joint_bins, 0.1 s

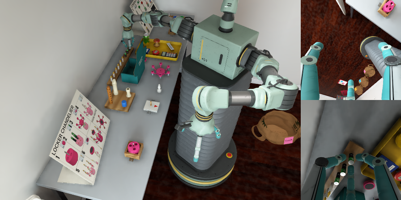R joints 125 117 -128 40 -120 88 -36, -8 -815 53, 1 0 -100, -48 88 0, 29, tips 0 -23 146, 20 11 146, -20 11 146. L joints 115 37 -103 77 -112 120 -91, 555 258 402, 0 0 -100, 0 -100 0, 142, tips 0 82 147, 71 -41 147, -71 -41 147. Torso joints 423. Base. Camera 1080 540 1236, -48 -50 -72, -70 71 -2

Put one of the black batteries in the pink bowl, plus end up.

128 128 128 128 128 128 128 42 128 132 128 125 127 128 131 127 128 128 128 128 128 128 128 128 255 128 128 128 128 128 128 128 128 128 128 128 128 128
